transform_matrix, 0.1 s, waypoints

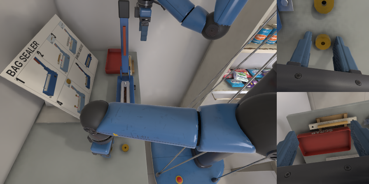R 339 -409 200, 1 0 -100, 0 100 0, 94. L 493 93 16, 0 0 -100, 19 98 0, 40. Base. Camera 423 260 518, -8 -65 -76, -100 7 5
right matrix: -1.000 0.002 0.006 0.339 0.002 1.000 -0.002 -0.409 -0.006 -0.002 -1.000 0.200; gripper: 0.094
left matrix: -0.983 0.186 -0.001 0.493 0.186 0.983 -0.003 0.093 0.000 -0.003 -1.000 0.016; gripper: 0.040
base: 0.000 0.000 0.000

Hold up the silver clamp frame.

right matrix: -1.000 0.002 0.006 0.339 0.002 1.000 -0.003 -0.409 -0.006 -0.003 -1.000 0.200
left matrix: -0.983 0.185 -0.002 0.492 0.185 0.983 -0.003 0.091 0.001 -0.003 -1.000 0.057
